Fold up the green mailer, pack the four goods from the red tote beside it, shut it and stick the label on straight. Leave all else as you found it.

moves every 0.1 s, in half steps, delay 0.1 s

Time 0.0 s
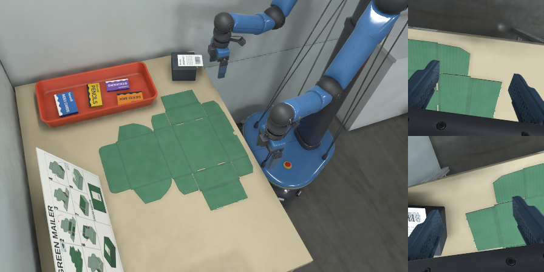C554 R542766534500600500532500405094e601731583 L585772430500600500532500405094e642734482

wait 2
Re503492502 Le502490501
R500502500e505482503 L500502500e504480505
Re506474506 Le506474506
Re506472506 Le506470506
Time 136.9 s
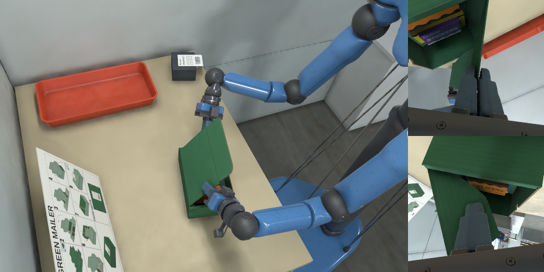C554 R530773444488561422589541518000e616748490 L531764392458547578420441492007e631748371

R496510528496512502500 L516518508495500527500
R485486550496524488500 L511514505496500521500
R479478541496530481500 L510514504495500518500
R480484520497530479500 L510514504497500517500
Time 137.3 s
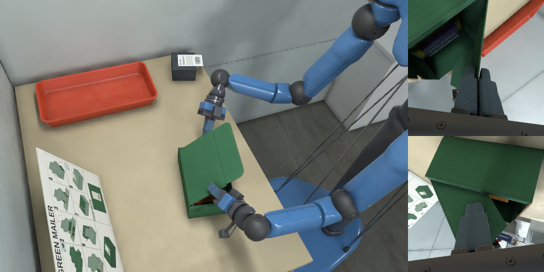C554 R530775450479559422589544508000e621750491 L535767393449540576434425495007e640752374

R479484508497530479500 L506508502498500511500
R478486501497530479500
R479486499496530481500
R479488499496530481500
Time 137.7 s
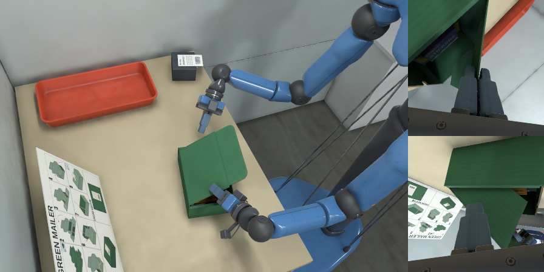C554 R525772453471560426595529486000e621750492 L536769394445537575440420496007e644753375

R483488497497530479500
R486484491498530480500
R492482486498530480500
R498482480497530479500
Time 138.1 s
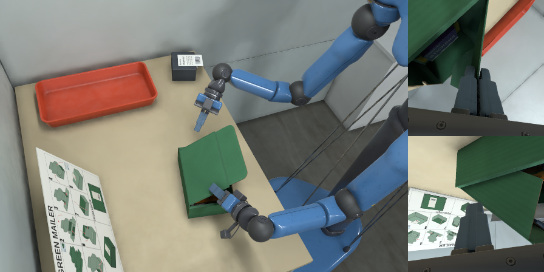C554 R521769452464563432592514464000e621750490 L536769394445537575440420496007e644753375

R505482473496530481500
R512478465496530481500
R523474456497530479500
R533472445497528479500
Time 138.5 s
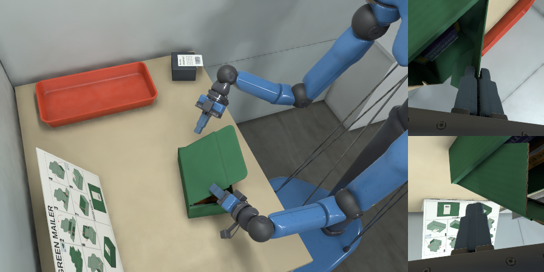C554 R522764446459567439582499443000e622751488 L536769394445537575440420496007e644753375

R543472432497528479500
R552468422496528481500
R557466418497526482500
R557468418497526482500
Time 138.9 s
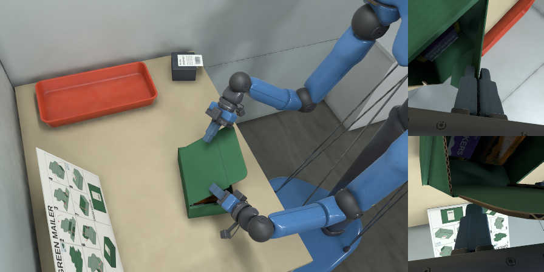C554 R531758431456572446567486427000e625751482 L536769394445537575440420496007e644753375

R556468419496526481500
R557468420496526481500
R559466419497526482500
R554468423496524483500
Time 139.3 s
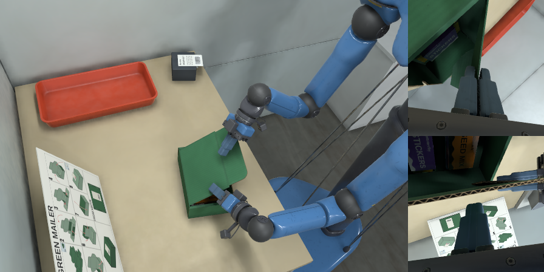C554 R545750411457578454545475415000e626750472 L536769394445537575440420496007e644753375

R534482453498514489500
hold
R500500500
hold
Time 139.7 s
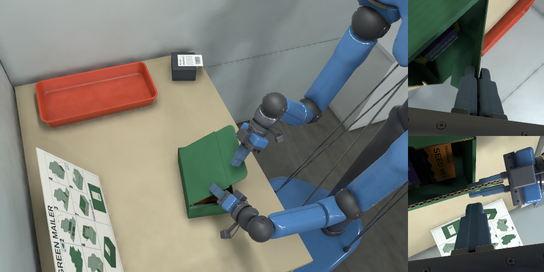C554 R551746403458580457536471411000e625749468 L536769394445537575440420496007e644753375

hold
hold
R506508502
R513518506
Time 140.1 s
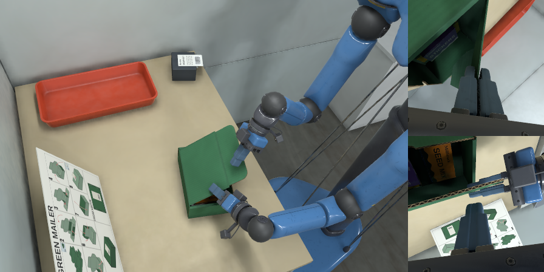C554 R551746403458580457536471411000e625749468 L536769394445537575440420496007e644753375

R522524507
R525526506
R525532506
R521538504
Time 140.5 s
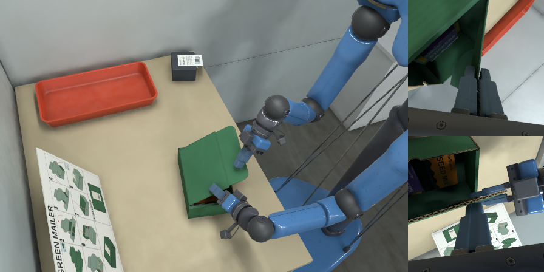C554 R555751404458580457536471411000e630751471 L536769394445537575441420496007e644753375

R515548502 L498494499
R506554502
R497552501 L500494500
R491548499
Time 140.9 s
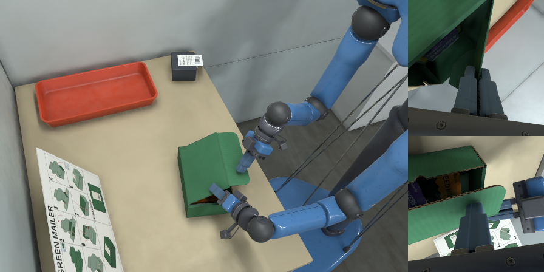C554 R558760404457579456536471412000e635753475 L536769394445536575441419496007e644753376

R487540499 L500498500
R485534498 L503500499
R485534498 L504500500500502504500
R488540497 L509504501498502511500
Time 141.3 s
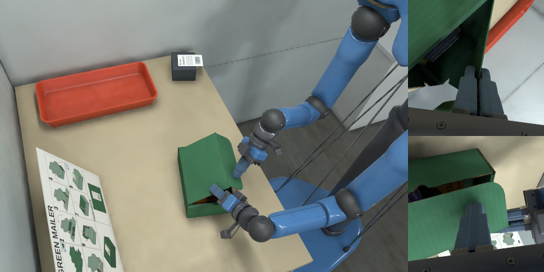C554 R555767404457579456537471412000e636753476 L536770394445537575441419496007e644753376

R494546498 L513512501497502517500
R497550501 L515514502496502521500
R496528500 L512514503497502517500
hold
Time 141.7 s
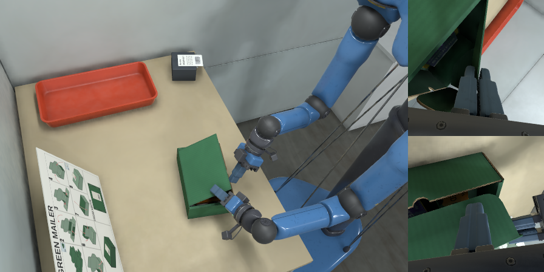C554 R554776403458580457537471412000e637754477 L538772394440531574452412498007e648754377

hold
hold
R500510500 L508506503498502506500
R503518502 L510512504497502512500
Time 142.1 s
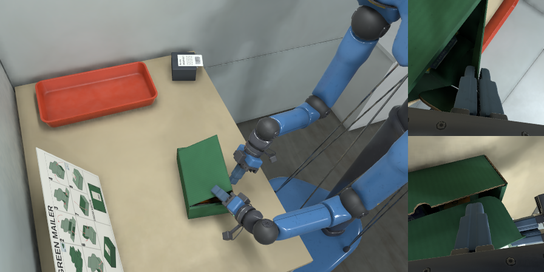C554 R554777403458580457536471412000e637754478 L538772394439530574455411499007e649754377

R505522503 L511516505498502515500
R510518504 L510514504498502515500
R531500508 L506510502
R550476510 L502504501
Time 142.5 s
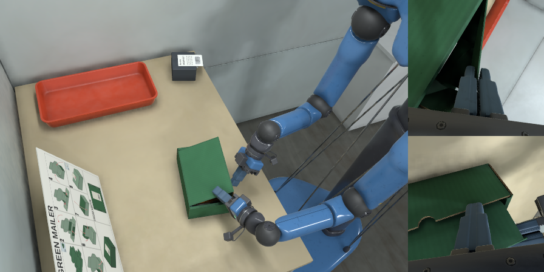C554 R556782404458580457536471411000e640754479 L539775394436525573465406501007e652755378

R542448508501500498500
R516428505500500496500
R481442504502498494500
R451468507502498494500
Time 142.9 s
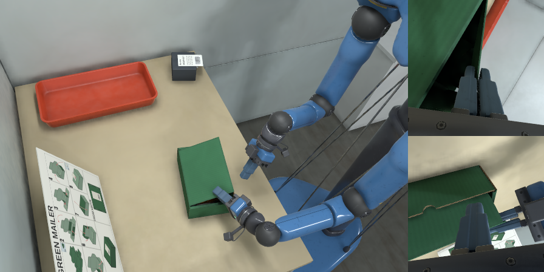C554 R563770406460581457536470411000e642755481 L540775394437525573465406501007e652755378

R431486508500500496500
R424496508500500496500
R423500510
R427502511501500498500
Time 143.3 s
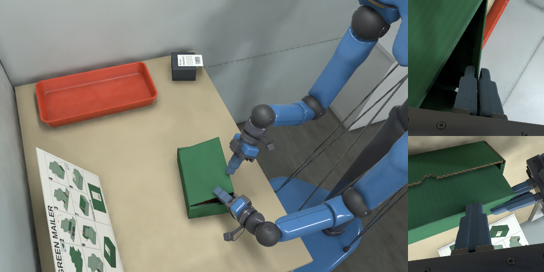C554 R547767408464583456536469412000e629751474 L539775394435525572465406500007e652755378

R449510510
R477516507 L515502502498510499510
R500512500
hold
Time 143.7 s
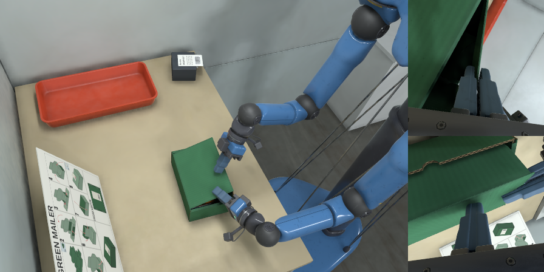C554 R540769409464583457535469412000e625750473 L539775394436523573466406500007e652755378

hold
hold
L497498501
L499498497
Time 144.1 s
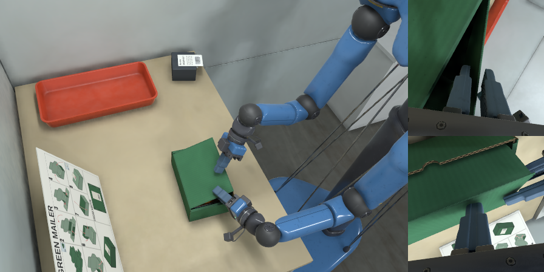C554 R541769409463583457535470411000e625750473 L540775394437524574465406501018e652755378

L505498484
R502504501501500498500 L514496466
L529492440
R504506500 L533490426501500498497
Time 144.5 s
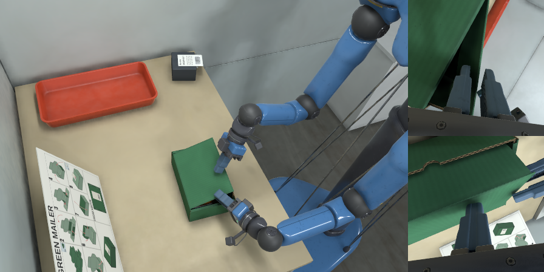C554 R541769409464583457535470411000e625750473 L542775389437525574465406502018e652755377

R510524504 L515494446500494486500
R516544505 L493498477498490473496
R517550506 L483498494497488467500
R513548506 L482498495498488466500
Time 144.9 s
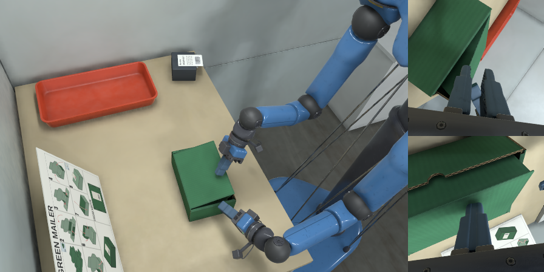C554 R542775410464583457535470411000e628751475 L544774379437534570453412500014e652754376

R508540503 L484498495498488466500
R506532502 L485498493499490468500
R504518500 L492498495500492481500
R502508501 L497498498
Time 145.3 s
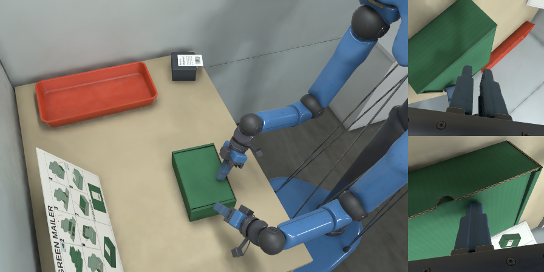C554 R544783410463583457535470411000e631752477 L540773378442549565433425496014e647754374

L500500500498500499500
hold
hold
hold
hold
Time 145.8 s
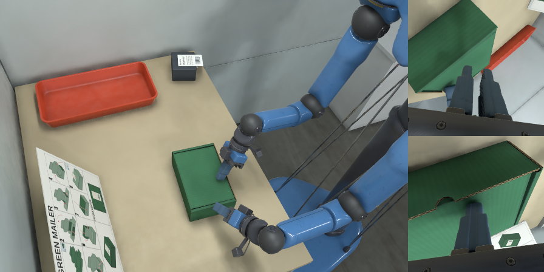C554 R544783410463583457535470411000e631752477 L540773378442550564433426496014e646753374

hold
L497500501
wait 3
R500474507498500499500 L495498497500496486496
R500446519496504500510 L487498494499490471495
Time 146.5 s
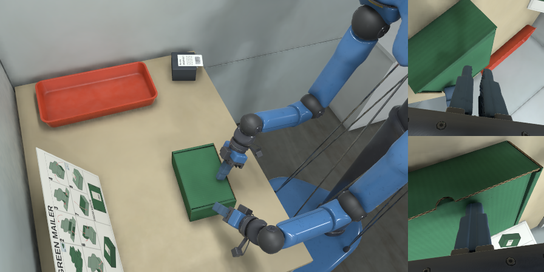C554 R544783410463583457535470411000e631752477 L540773378442550564433426496014e646753374

R496452552489514502506 L483496494498488466500
R495482587483520504507 L485496493498488466500
R493496604479524503500 L487494494497488467500
R494500607477526502509 L487494494497488467500
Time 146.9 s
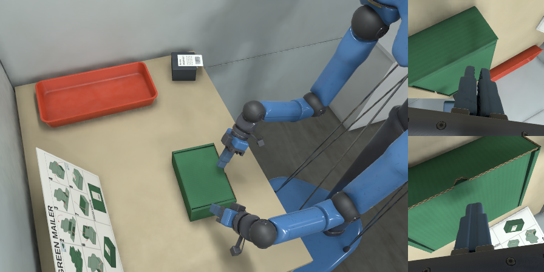C554 R544775421458579455528464411000e636754482 L537773377450563559418444491007e638751372

R492500606478526505500 L487496494498488466500
R492500606478526505500 L487496494498488466500
R492502606479526503500 L485494493498488466503
R491500608479526503504 L487494494498490466493
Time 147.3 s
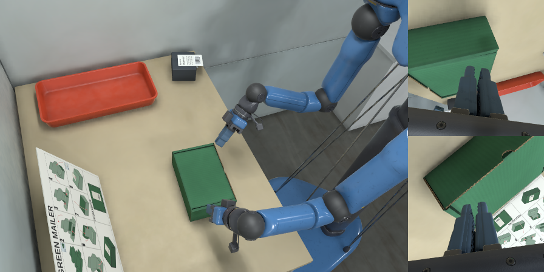C554 R542775445447569451512449415008e649756489 L534772375463576554407466483007e629747370

R493500609478528505500 L489494495500490467500
R493500609478528505500 L490494494498488470500
R493500609478526505500 L493496496497492482500
R493502609479526503504 L498498499500498493500
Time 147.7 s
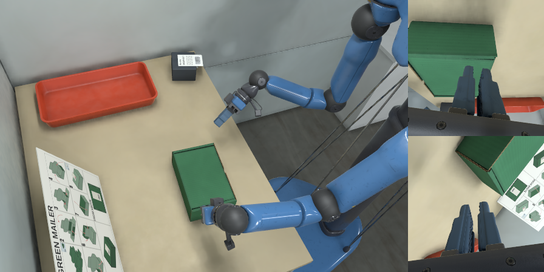C554 R541775469435559452498435424012e657755489 L531771374478584550404490476010e618741368

R493502609479526503500
R493500609479526503500
R492500611479528503500
R492502611478526505505
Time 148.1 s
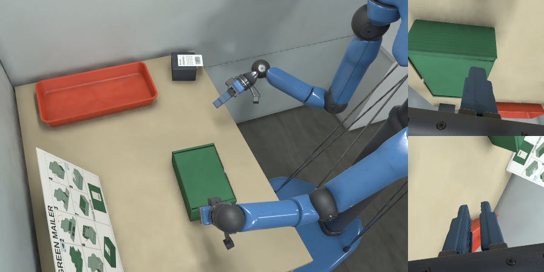C554 R540775493425549456486423438016e657755487 L531771374481585550404493475000e616740368

R492502611478526505500
R490500612479526503500
R493500612479526503500
R493500612479528503504
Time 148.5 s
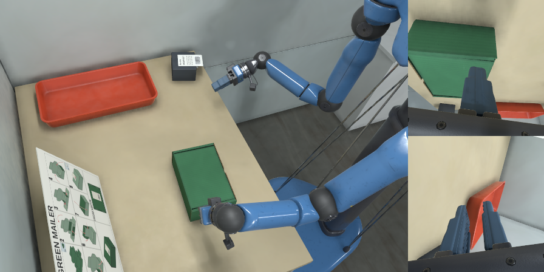C554 R539775518415539464479413455021e652756490 L531771374481585550404493475000e616740368

R493502612479528503500
R493502612479526503503
R495502613479526503500
R495500613479526503500
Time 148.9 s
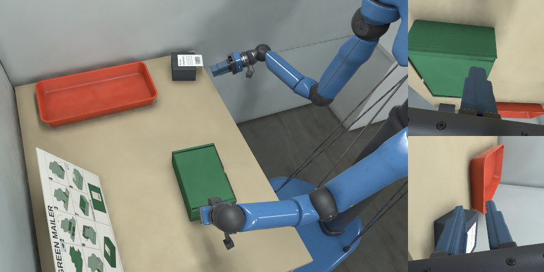C554 R538776543408532476474407475028e645755497 L531771374481585550404493475000e616740368

R495500613479526503500
R495502606479526503500
R497502564487516501500
R499500521496506500503
